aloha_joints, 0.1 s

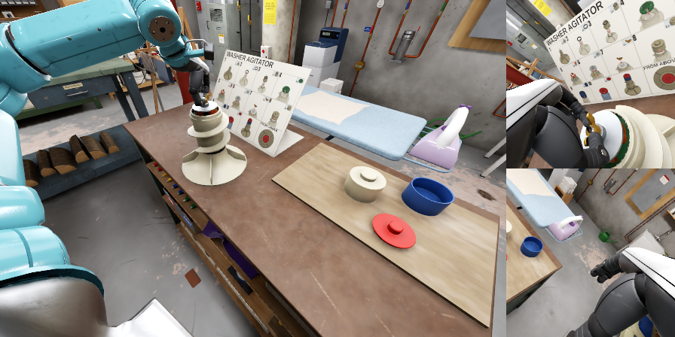R joints 153 65 -76 98 100 -115 35, 397 -368 421, 0 0 -100, 100 0 0, 96, tips 15 -12 123, 21 106 124, 4 106 125. L joints 149 72 -118 106 76 -82 58, 530 435 213, 0 0 -100, -89 -46 0, 5, tips 19 -32 106, 18 -60 108, 7 -45 63. Torso joints 208. Base. Head 33 42. Camera 181 46 428, 62 41 -67, 55 -84 0
[2.607, 1.265, -2.067, 1.854, 1.319, -1.438, 1.012, 0.05, 0.019, -0.032, 0.106, 0.018, -0.060, 0.108, 0.007, -0.045, 0.063, 2.665, 1.143, -1.323, 1.702, 1.739, -2.005, 0.608, 1.00, 0.015, -0.012, 0.123, 0.021, 0.106, 0.124, 0.004, 0.106, 0.125, 0.208, 0.000, 0.000, 0.000, 0.577, 0.733]

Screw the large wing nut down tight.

[2.583, 1.320, -2.030, 1.816, 1.419, -1.330, 0.697, 0.00, 0.019, -0.040, 0.102, 0.020, -0.049, 0.103, 0.007, -0.045, 0.063, 2.665, 1.142, -1.324, 1.701, 1.738, -2.005, 0.608, 1.00, 0.015, -0.012, 0.123, 0.021, 0.106, 0.124, 0.004, 0.106, 0.125, 0.208, 0.000, 0.000, 0.000, 0.575, 0.732]
